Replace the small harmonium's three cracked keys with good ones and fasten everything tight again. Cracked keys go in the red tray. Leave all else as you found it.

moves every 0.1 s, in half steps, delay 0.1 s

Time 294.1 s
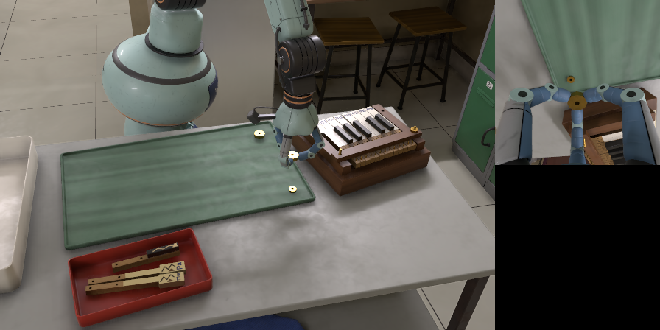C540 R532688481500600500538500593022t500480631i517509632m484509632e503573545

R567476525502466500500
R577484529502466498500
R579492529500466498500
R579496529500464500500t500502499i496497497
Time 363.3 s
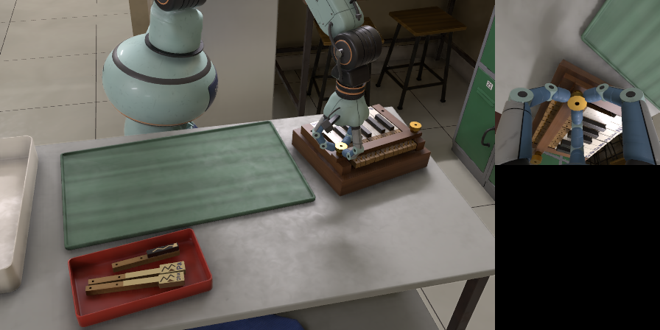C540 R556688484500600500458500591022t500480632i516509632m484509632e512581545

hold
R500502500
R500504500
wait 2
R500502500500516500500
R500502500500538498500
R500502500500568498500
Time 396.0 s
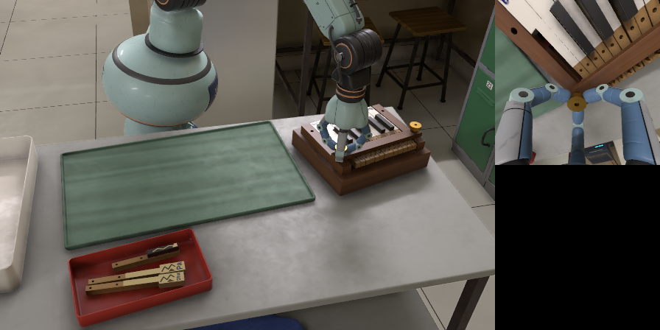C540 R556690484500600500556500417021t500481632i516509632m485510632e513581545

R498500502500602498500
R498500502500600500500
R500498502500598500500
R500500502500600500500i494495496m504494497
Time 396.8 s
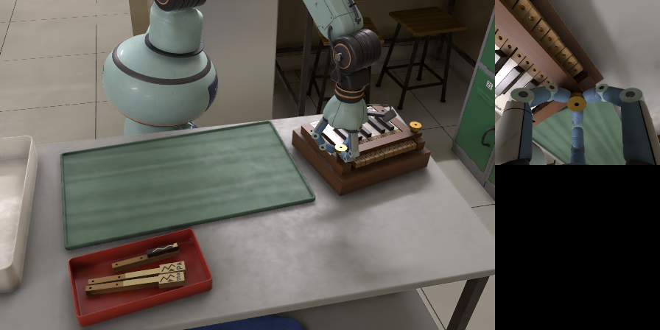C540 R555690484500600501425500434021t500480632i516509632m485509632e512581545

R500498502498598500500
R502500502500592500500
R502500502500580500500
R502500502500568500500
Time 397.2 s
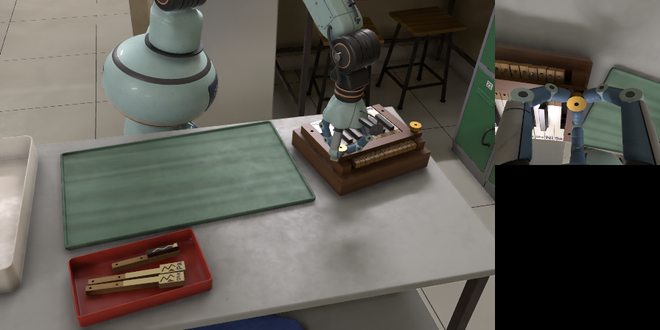C540 R555690484500600500400500500021t500480632i516509632m485509632e512581545

R502500500500556500500
R500500500500552500500
R500498500500552500500
R502498500500552500500t500504498i496496497m503495497
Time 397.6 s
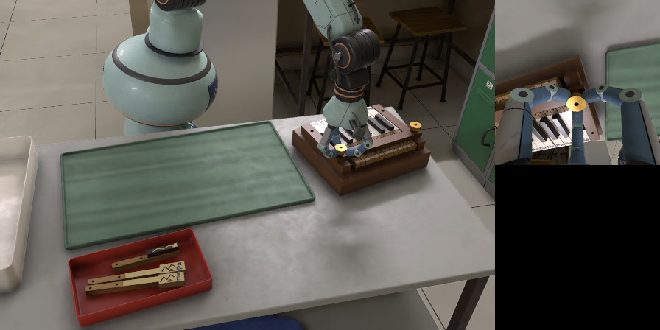C540 R555690484500600500410500543021t500480632i516509632m484509632e512581545

R502500500500548500500i497496497m502496497
R502500500500530500500
Ri496496497m503495497
Rm503496498
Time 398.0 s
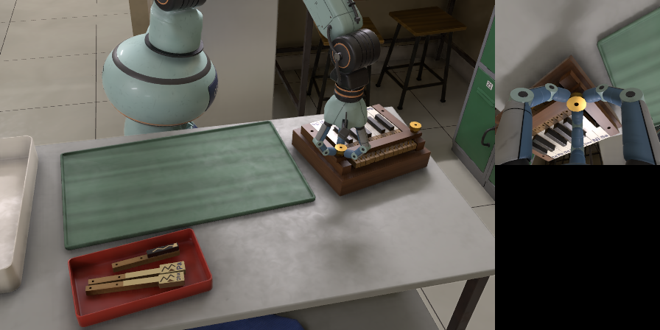C540 R555690484500600500425500566022t500480632i516509632m484509631e512581545

Rm503495497
Ri496497498m503496498
R500498500t500501499i499499499m501499499
R500498500500498500500t500499500i501500500m499501500
R500500500500492500500t500497500i503501500m497502500
R500500500500482500500t500497500
R500500500500448500500i502501500
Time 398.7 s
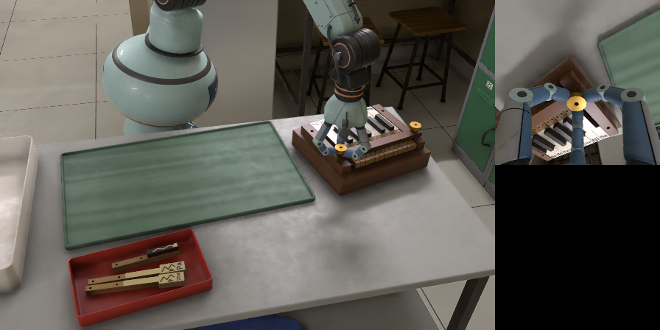C540 R555690484500600500423500564025t500478632i517510632m483510632e512581545

R500500500500414500500m499500500
R498500500500398500500
R498500500500396500500i501501500
R500500500500398500500m499500500
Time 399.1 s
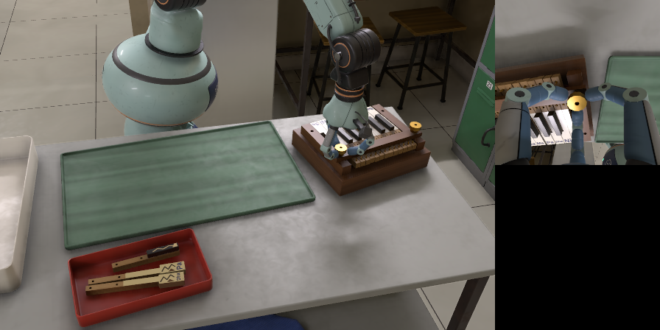C540 R555690484500600500401500513029t500476632i519510632m481511632e512581545

R500500498500398500500
R500500498500394500500
R500500500500402500500m499501500
R500500500500440500500m499501500
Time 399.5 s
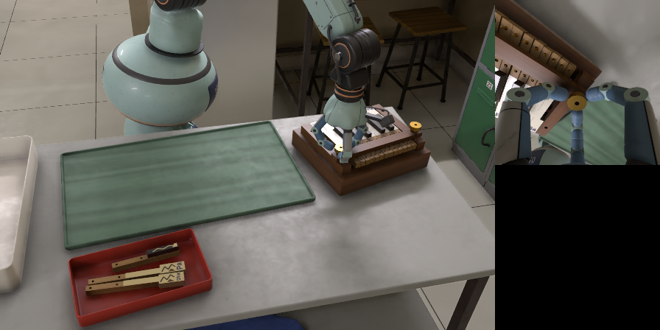C540 R555690484500600500427500432030t500476632i520511632m480511632e512581545

R500500500500480500500
Rm500500501
hold
Rt500505500i496498500m504498500
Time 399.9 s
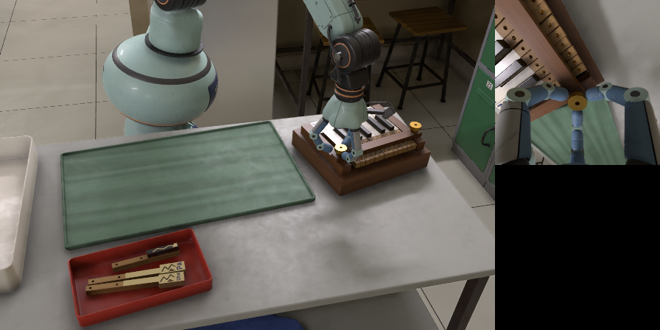C540 R555690484500600500440500420031t500476632i520511632m479512632e512581545

Rm504498500
Ri496498500m504498500
Rt500499500i501500500m504498500
Rt500498500m504498500
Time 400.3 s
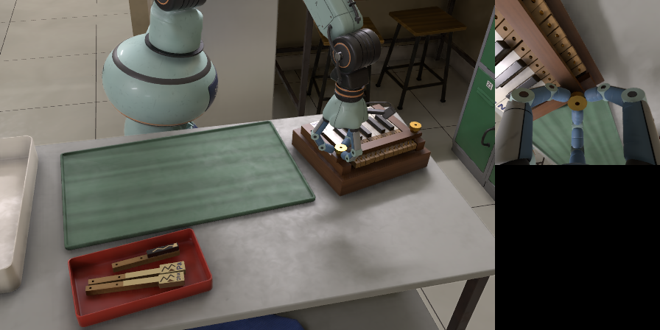C540 R555690484500600500440500420024t500480633i518510633m484510633e512581545

Rt500500499i498499499m501499499
Rt500503498i494497497m503498497
Rm503498497
Rt500504499i494497497m504498497
R500500500500506500500m505497497
R500500500500514500500
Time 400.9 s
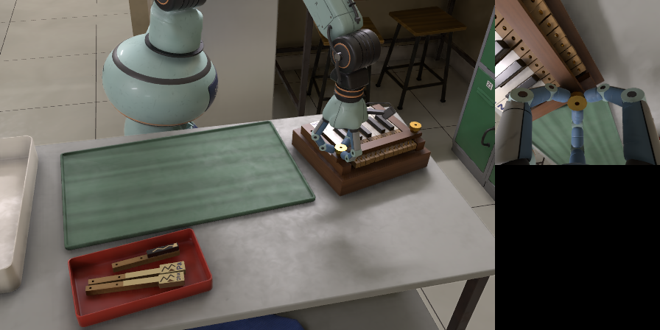C540 R555690484500600500439500421022t500480632i517510632m485509632e512581545

R500500500500528500500
R500500500500542500500
R500500500500550500500
R500500500500552500500
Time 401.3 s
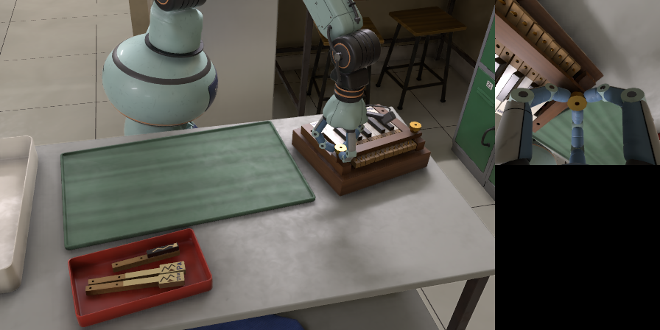C540 R555690484500600500422500438022t500480632i517510632m485509632e512581545

R500500500500550500500
R500500500500550500500
R500500500500552500500
R500500500500550500500
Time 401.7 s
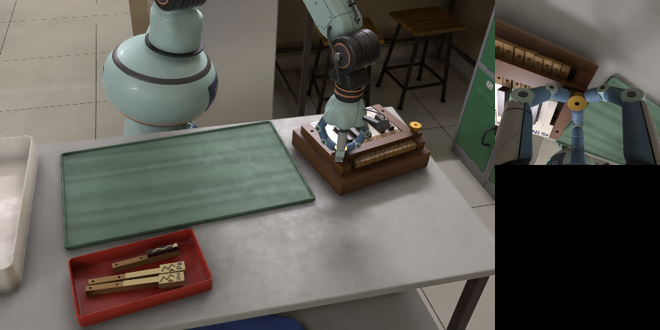C540 R555690484500600500403500478022t500480632i517510632m485509632e512581545

R500500500500550500500
R500500500500550500500
R500500500500550500500
R500500500500550500500
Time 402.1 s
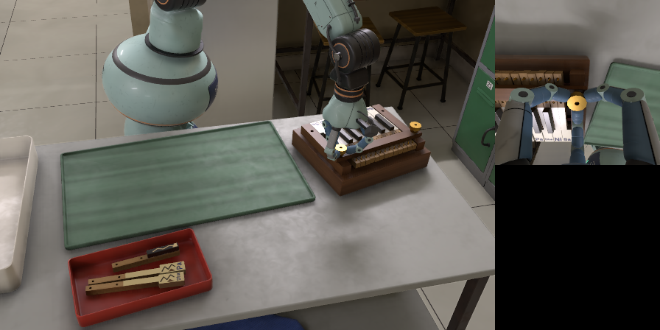C540 R555690485500600500401500511022t500480632i517509632m485509632e512581545

R500500500500550500500t500503498m504497498
R500500500500550500500
R498500500500550500500
R498500500500546500500
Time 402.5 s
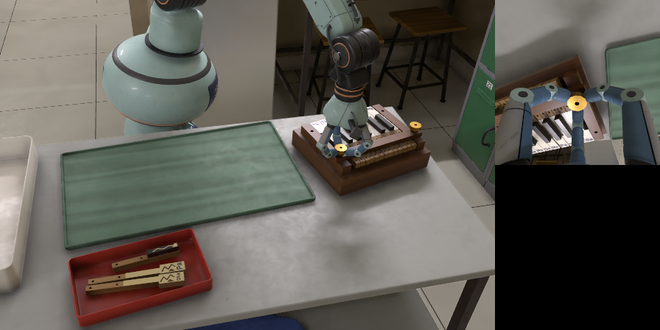C540 R556690485501600500412501548022t500480632i517509632m485509632e512581545

R498500500500528502500t500504498i494498497
R500500500500510502500m505496497
Rt500505497i493498496m505495496
Ri492498496
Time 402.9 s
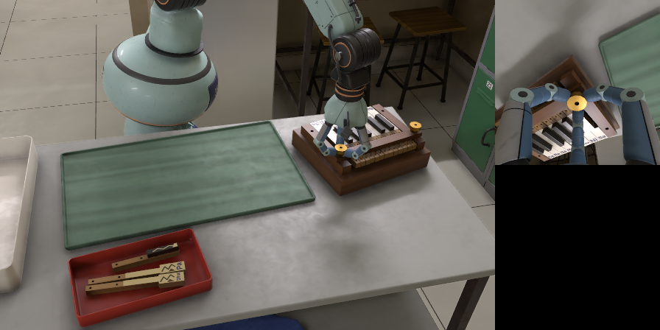C540 R556690485500600500422500563021t500480632i517509632m485509632e512581545

Rt500504498i494498497m504496497
Rt500501499i498499499m501499499
R498498500500498498500t500499500i501500500m499501500
R498498500500492498500t500497500i503502500m497502500
R500500500500484500500t500497500
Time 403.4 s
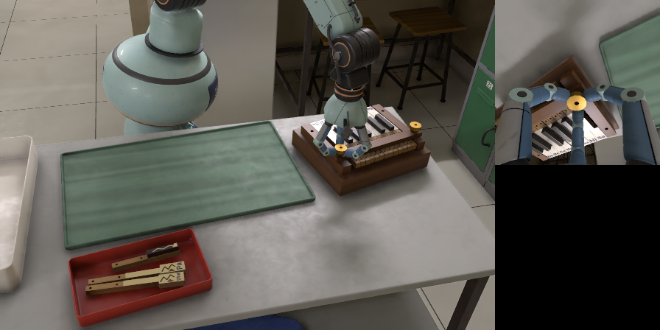C540 R555690485500600500421501561024t500479632i518509632m484510632e512581545

R500500500500464500500
R500500500500442500500m498501500
R500500498500430500500i501501500m498501500
R500500498500434500500
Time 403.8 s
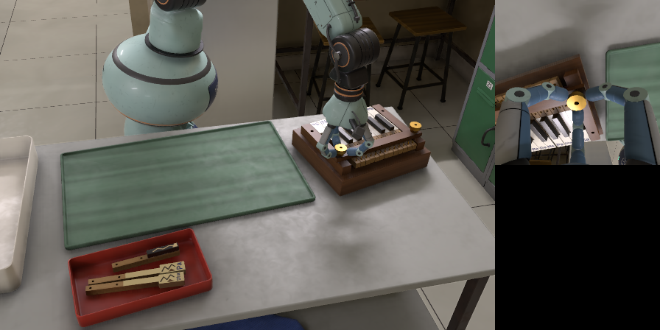C540 R555690484500600500403500525029t500476632i520511632m482512632e512581545

R500500500500460500500t500500501m498500501
hold
hold
R500500500500500500500t500506500i496498500m504497500
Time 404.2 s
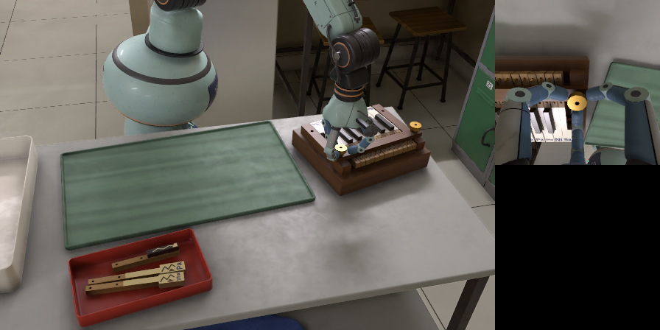C540 R555690484500600500400500508031t500476633i520511632m480512633e512581545

hold
Rm505497500
Rt500499500i496498501m505498500
Rt500500499i498499499m502499499
Rt500503497i496498497m504498496
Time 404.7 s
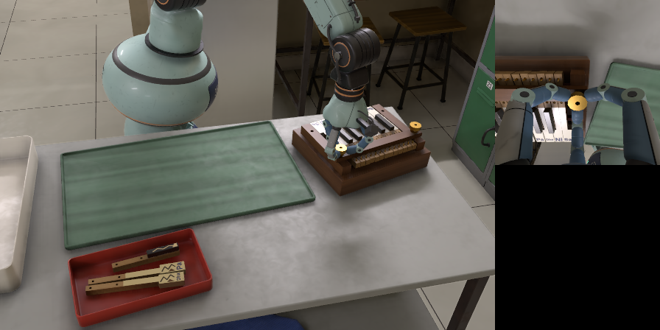C540 R556689484500600500400500507023t500479633i517510633m484509633e512581545

Rt500506496i493496495m507496495
Rt500506496m507496495
Rt500505497
R500500500500506500500
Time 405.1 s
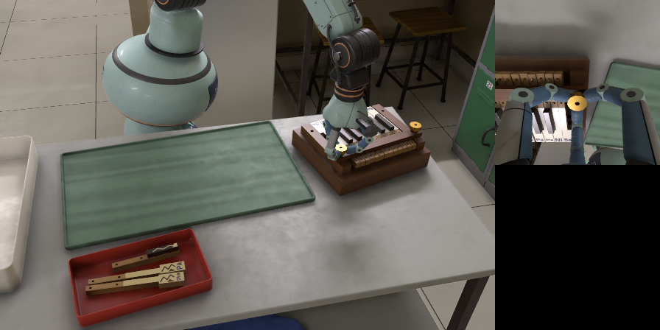C540 R556690484500600500400500507021t500480632i517509632m485508632e512581545

R500500500500514500500t500505498
R500500500500526500500
R500500500500538500500
R498500500500542500500
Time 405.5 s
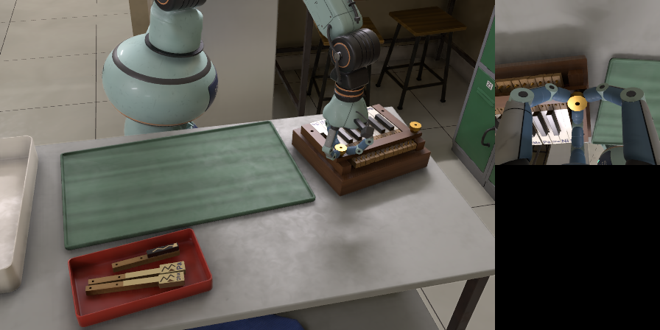C540 R556690485500600500403500526021t500480632i517508632m485509632e512581545

R498500500500544500500
R498500500502544500500
R498500500502542500500
R498500500500526500500i492499496m504494497
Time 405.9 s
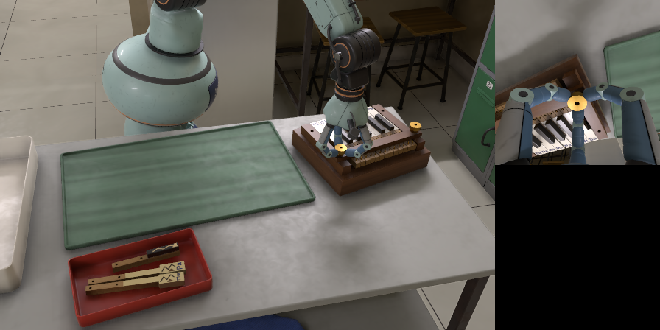C540 R556690485500600500417500555021t500480632i518507632m486510632e512581545

hold
hold
R500500500500498500500t500504498i494500497m503495497
Rt500501499i498500499m501498499
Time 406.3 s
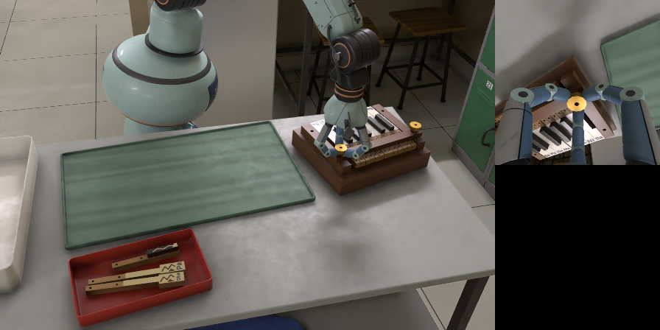C540 R556690484500600500419500558021t500480632i517506632m485510632e512581545

R500500500500494500500t500499500i501500500m499501500
R500500500500484500500t500497500i503502500m498502500
R500500500500462500500t500497500m497501500
R500500500500442500500
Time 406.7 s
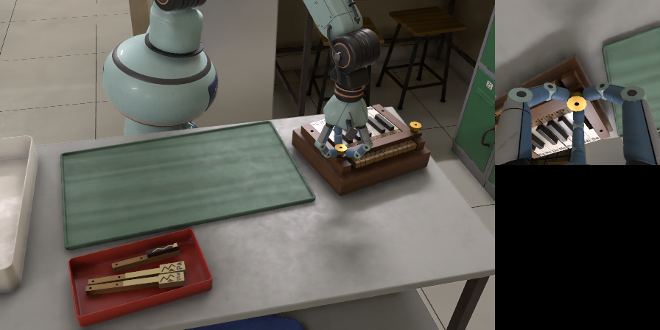C540 R555690484500600500411500545027t500477633i520508632m483512632e512581545

R500500500500432500500i501501500m497501500
R500500500500434500500i500502501
R500500500500460500500i500503501m498500500
hold
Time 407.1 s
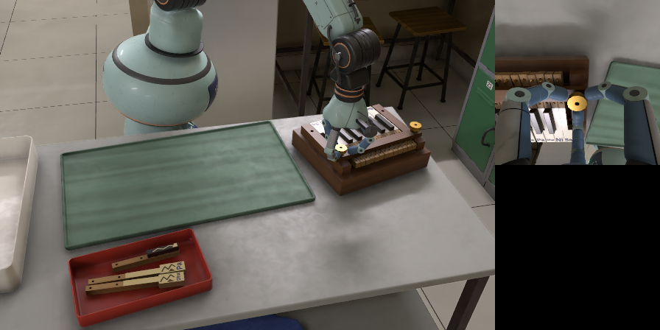C540 R555690484500600500400500503030t500476633i520510632m481512632e512581545

R500500500500498500500
Rt500501500
Rt500506500i496498500m504497500
hold
Ri495498500
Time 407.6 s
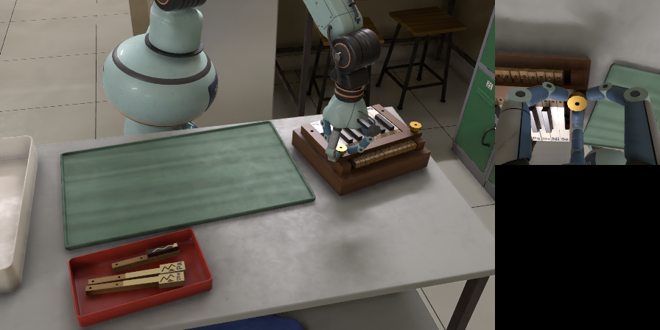C540 R555690484500600500400500502029t500478633i520511633m481511632e512581545

Rt500498500i499500500m504498500
Rt500500499i498499499m501499499
R500500500t500503498i495497497m504498498
Rt500506497i493496495m506497496
Rt500504498i494497496m505498497
Ri495497497
R500498500500506500500m504497497
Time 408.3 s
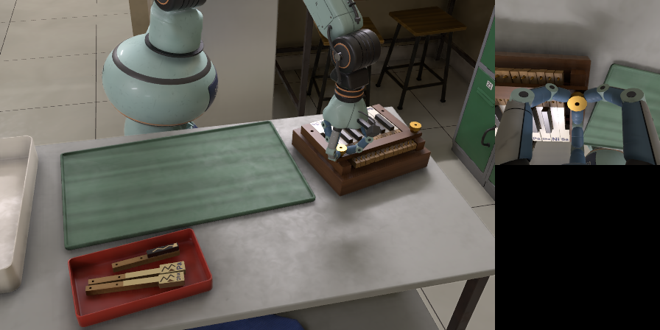C540 R555690484500600500400500502022t500480632i516510632m485509632e512581545

R500498500500514500500
R500498500500526500500
R500498500500536500500
R500500500500542500500
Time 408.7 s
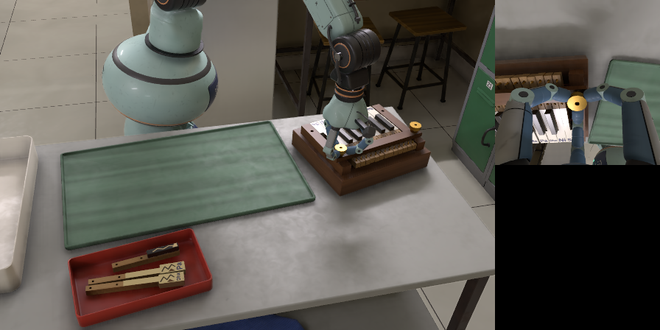C540 R555690485500600500402500521022t500480632i517508632m485510632e512581545

R500500500500544500500t500504498i493498497m504495497
R500498500500544500500t500505497i492498496m504494496
R500498498500542500500m504493496
R500500498500526500500i491498495
